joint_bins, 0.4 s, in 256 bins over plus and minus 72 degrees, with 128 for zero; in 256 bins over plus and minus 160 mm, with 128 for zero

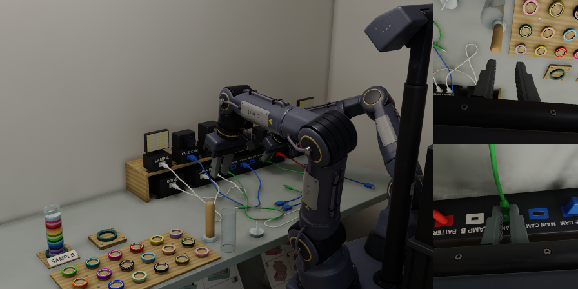R joints 14 48 26 73 -63 39 35, 707 -228 852, 58 0 -81, 1 100 0, 9. L joints -1 -18 4 107 -20 74 4, 338 290 1047, 31 -1 -95, 1 100 0, 25. Torso joints 397. Base. Camera -702 1105 1593, 74 -58 -34, -61 -79 0

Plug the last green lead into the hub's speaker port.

127 131 129 123 129 130 125 0 128 128 128 128 128 128 128 58 128 128 128 128
